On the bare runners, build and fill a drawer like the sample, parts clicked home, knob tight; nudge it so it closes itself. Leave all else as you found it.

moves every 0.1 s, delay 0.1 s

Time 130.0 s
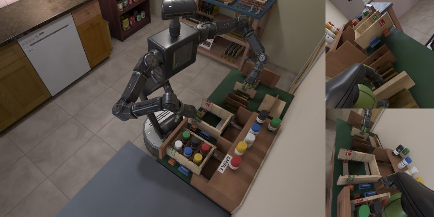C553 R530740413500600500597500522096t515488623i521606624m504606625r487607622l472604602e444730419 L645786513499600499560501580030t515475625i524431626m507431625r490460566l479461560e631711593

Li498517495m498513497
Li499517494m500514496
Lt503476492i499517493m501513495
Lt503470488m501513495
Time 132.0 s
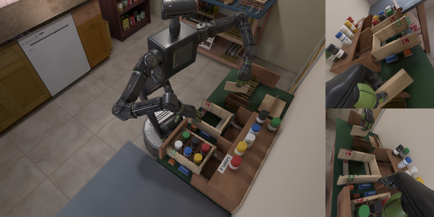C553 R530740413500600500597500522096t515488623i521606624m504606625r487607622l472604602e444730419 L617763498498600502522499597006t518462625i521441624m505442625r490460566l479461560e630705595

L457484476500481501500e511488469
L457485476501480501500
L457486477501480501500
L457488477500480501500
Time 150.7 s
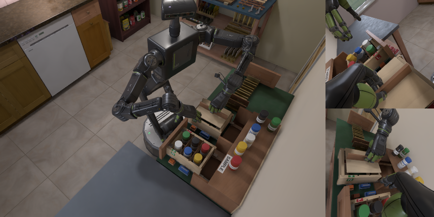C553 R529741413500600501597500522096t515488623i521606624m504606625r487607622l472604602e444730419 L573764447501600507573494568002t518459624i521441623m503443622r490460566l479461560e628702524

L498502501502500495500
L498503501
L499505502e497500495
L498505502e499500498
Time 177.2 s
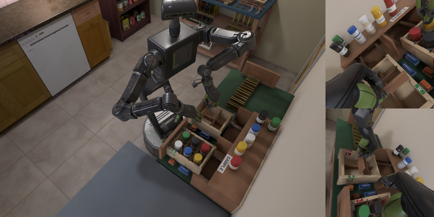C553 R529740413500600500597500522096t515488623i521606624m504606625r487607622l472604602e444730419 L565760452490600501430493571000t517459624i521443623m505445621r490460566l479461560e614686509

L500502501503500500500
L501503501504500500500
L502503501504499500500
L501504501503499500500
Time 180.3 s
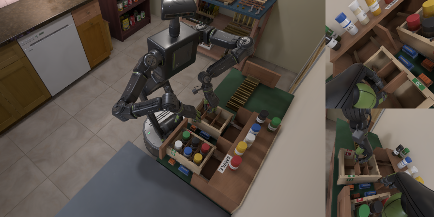C553 R529741413500600501597500522096t515488623i521606624m504606625r487607622l472604602e444730419 L566774452487599504430488570000t517459624i521443623m505445620r490460566l479461560e615695507

L501520502
L501516501
L500512502
L500507502
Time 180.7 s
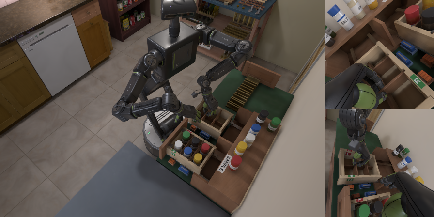C553 R529740413500600501597500522096t515488623i521606624m504606625r487607622l472604602e444730419 L566781452487599503430489570000t517460624i521444623m505446620r490460566l479461560e614699505

hold
L500502503
L500499503
L500499502
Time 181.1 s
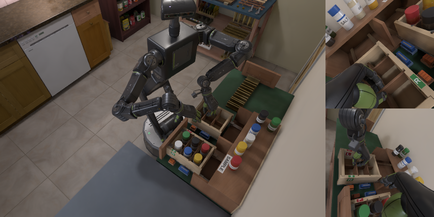C553 R529741413500600501597500522096t515488623i521606624m504606625r487607622l472604602e444730419 L566780452487599504430488570000t517460624i521444623m505445620r490460566l479461560e615699505

hold
hold
hold
Lt498501499i500495500m500494501
Lt498508500i499495500m500495500
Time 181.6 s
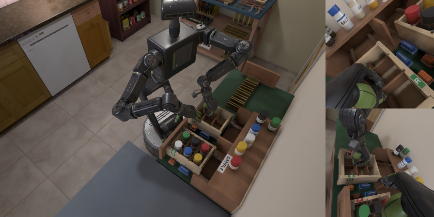C553 R529740413500600501597500522096t515488623i521606624m504606625r487607622l472604602e444730419 L566780452487599504430488570000t517460624i521444623m505445620r490460566l479461560e615699505

Lt499507499m501495499
Lt499509500i498495500m501495500
Lt498510500i500493501m500491503
Lt498506501i501495502m499495503
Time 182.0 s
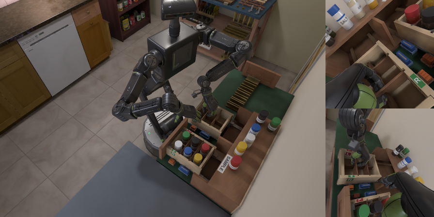C553 R529741413500600501597500522096t515488623i521606624m504606625r487607622l472604602e444730419 L566781452487599504430488570015t516468623i519437623m505439620r490460566l479461560e615699505

Lt498503501i502499501m499499502
Li501502501m499501502
Li501501501
Li500500501m500499502
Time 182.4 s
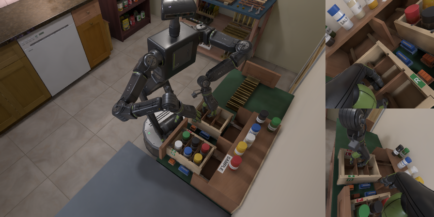C553 R529741413500600501597500522096t515488623i521606624m504606625r487607622l472604602e444730419 L566781452487599504430488570023t514473624i521435624m504435624r490460566l479461560e615699505

Li500499501
Lm500499501
L500498502t501506500i503493500m502493500
L500491502t501507500i503493500m502493500
L502483503m502494500
L510477509500496500500e506482510
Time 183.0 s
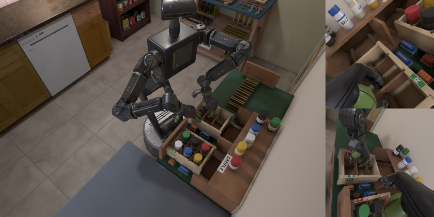C553 R529741413500600501597500522096t515488623i521606624m504606625r487607622l472604602e444730419 L566778452487599504430488570035t514478624i524428625m506428625r490460566l479461560e615697506

L520475517500491500500
L531481527500486499500
L539490534501483499500
L543494537501482499500e521494534
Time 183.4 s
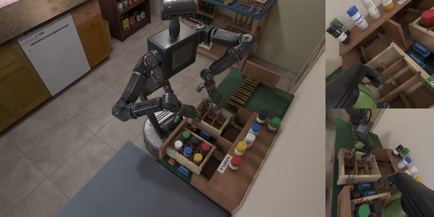C553 R529741413500600501597500522096t515488623i521606624m504606625r487607622l472604602e444730419 L576770460488599502420489559038t515479624i524427625m506427625r490460566l479461560e622691517

L543495537501482498500e519493535
L542494536501482498500e518495537
L542494536501481498500e517497539
L542494536501481498500e515497541
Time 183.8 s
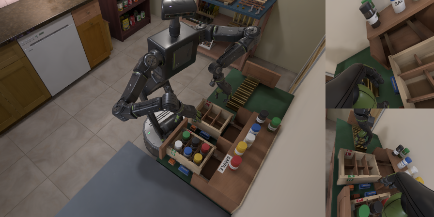C553 R529740413500600501597500522096t515488623i521606624m504606625r487607622l472604602e444730419 L594768475489599500407490535038t515479624i524427625m506427625r490460566l479461560e631689534

L543495536502482499500e512498543
L543494536502482499500e510500545
L542494537501482498500e508501546
L542494537501482498500e505503545
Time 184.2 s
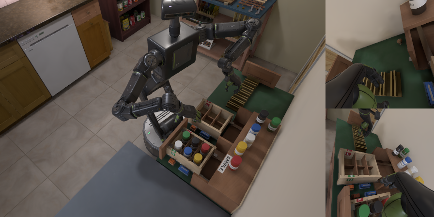C553 R529741413500600501597500522096t515488623i521606624m504606625r487607622l472604602e444730419 L613766490491600499401491508038t515479624i524427625m506427625r490460566l479461560e635689554

L542495536501482498500e502504543
L542495536501481498500e500506542
L542494536501481498500e498507541
L542494536502481498500e497507538
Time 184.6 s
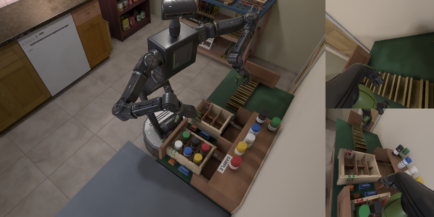C553 R529740413500600501597500522096t515488623i521606624m504606625r487607622l472604602e444730419 L631764506494600497402493480038t515479624i524427625m506427625r490460566l479461560e635691573

L542494535501482498500e495508534
L542495535501482498500e494508530
L542495536501482498500e493507526
L542494536501482498500
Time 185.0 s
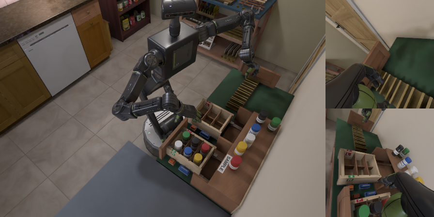C553 R530741413500600500597500522096t515488623i521606624m504606625r487607622l472604602e444730419 L650762521496600498411496454038t515479624i524427625m506427625r490460566l479461560e632695587

L541493535501481498500
L541494535502481498500
L541495535502482498500
L538498533501483498500
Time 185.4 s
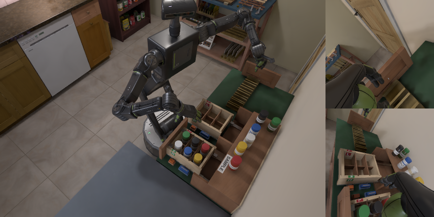C553 R530740413500600500597500522096t515488623i521606624m504606625r487607622l472604602e444730419 L668759536499600499427498432038t515479624i524427625m506427625r490460566l479461560e630698593

L533501529501485498500
L520508518501491499500
L507513506500497499500
L500510501
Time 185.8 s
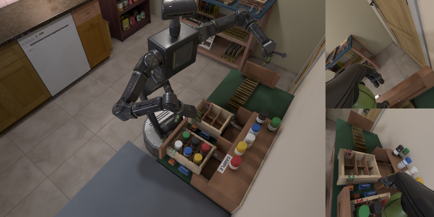C553 R530740413500600500597500522096t515488623i521606624m504606625r487607622l472604602e444730419 L680762546500600500440500420038t515479624i524427625m506427625r490460566l479461560e630700593

hold
hold
hold
hold
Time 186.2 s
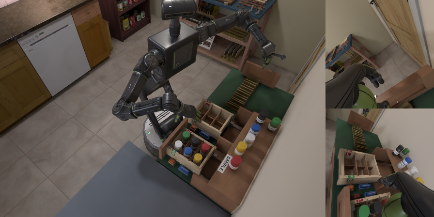C553 R530740413500600500597500522096t515488623i521606624m504606625r487607622l472604602e444730419 L680764546501600499440500420038t515479624i524427625m506427625r490460566l479461560e630700593

hold
L498498499
L498498498
hold
hold
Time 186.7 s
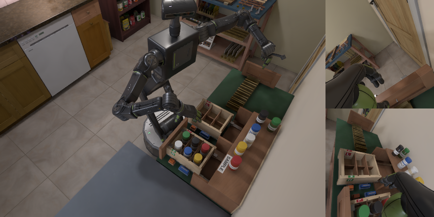C553 R530740413500600500597500522096t515488623i521606624m504606625r487607622l472604602e444730419 L680764545501600499440500420038t515479624i524427625m506427625r490460566l479461560e630700593

hold
L499505501
L499511502
L499516502
L499518501500500501500
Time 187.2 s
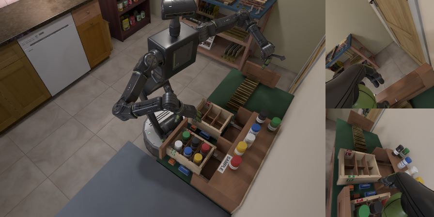C553 R530740413500600500597500522096t515488623i521606624m504606625r487607622l472604602e444730419 L680767546501600499440500420038t515479624i524427625m506427625r490460566l479461560e631701593

L499515501
L499511501e502506497
Le501506499
L499501501
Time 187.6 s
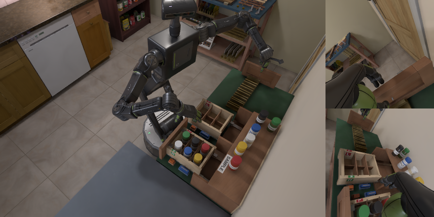C553 R530740413500600501597500522096t515488623i521606624m504606625r487607622l472604602e444730419 L680773546499600500440499420038t515479624i524427625m506427625r490460566l479461560e631703592

hold
hold
Lt502491500i497507500m498507500
Lt503476498i498510500m497509502
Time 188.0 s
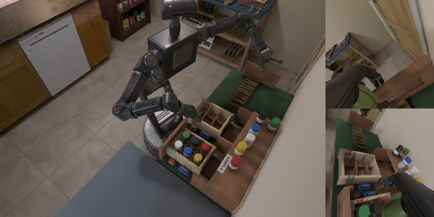C553 R530740413500600500597500522096t515488623i521606624m504606625r487607622l472604602e444730419 L680774546500600499440499420035t515478624i523428626m506428625r490460566l479461560e631703592

Lt504474497i498517495m497510501
Lt503478495i499517494m499511499
Lt504472490i499517494m500513497
Lt504466485i499517493m501513496
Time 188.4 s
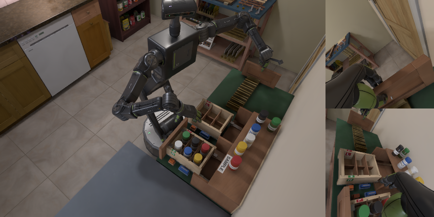C553 R530740413500600500597500522096t515488623i521606624m504606625r487607622l472604602e444730419 L680774546500600499440499420014t517465625i522436624m503436627r490460566l479461560e631703592

Lt504465484m501513496
Lt503464483
Li498518493
hold
hold
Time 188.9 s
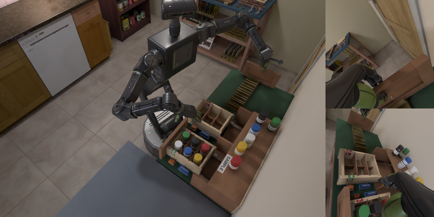C553 R530740413500600500597500522096t515488623i521606624m504606625r487607622l472604602e444730419 L680773546500600499440499420013t517462625i522435625m503435628r490460566l479461560e631703592

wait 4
L499492501
L499482501
L496470498500501499500
L488463494500503499500
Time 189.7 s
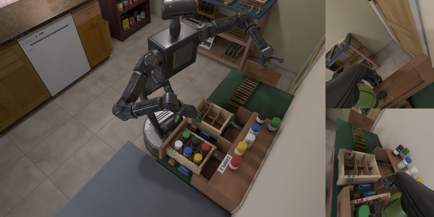C553 R530740413500600500597500522096t515488623i521606624m504606625r487607622l472604602e444730419 L679767546500600500439499420013t517462625i522435625m503434629r490460566l479461560e630702593

L473468485500509500500
L459478477500514500500
L452484474500516500500
L452484474500516500500e501492496
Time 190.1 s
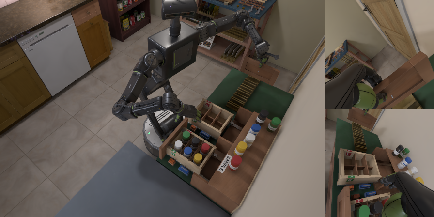C553 R530740413500600500597500522096t515488623i521606624m504606625r487607622l472604602e444730419 L665758538500600500426500432013t517462625i522434625m503434628r490460566l479461560e629701595

L452485473500516500500
L452485473500517501500
L452485473500517501500
L452486473500517501500
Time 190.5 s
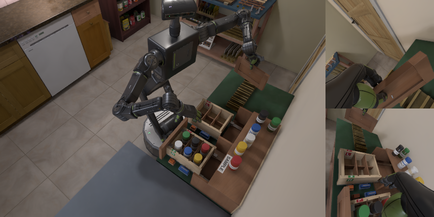C553 R530740413500600500597500522096t515488623i521606624m504606625r487607622l472604602e444730419 L645752526500600500412500452013t517462625i522434625m503434628r490460566l479461560e631697590

L451487473500516501500e508482472
L451487473500516501500e506478464
L451487473499517501500e502471462
L451488473499517501500e497464458
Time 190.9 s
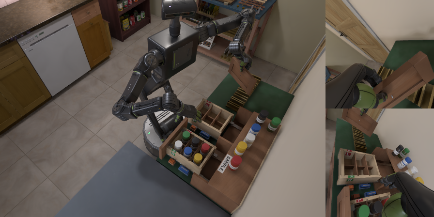C553 R530741413500600500597500522096t515488623i521606624m504606625r487607622l472604602e444730419 L624747515500600500403500475013t517462625i522434625m503434628r490460566l479461560e634688576

L451489473500517501500e493462453
L451490473500517501500e490470449
L450491473500517501500e488476448
L450492473500517501500e485479447
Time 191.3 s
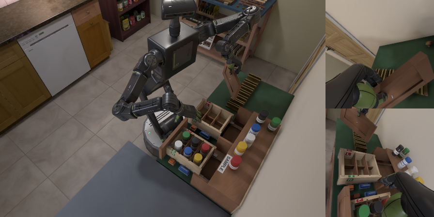C553 R529741413500600500597500522096t515488623i521606624m504606625r487607622l472604602e444730419 L604744503500600500400500500013t517462625i522434625m503434628r490460566l479461560e630675554

L450492473499517501500e481482448
L451493473499517501500e478485450
L451494473500517501500e474488452
L450495474500517501500e472490454
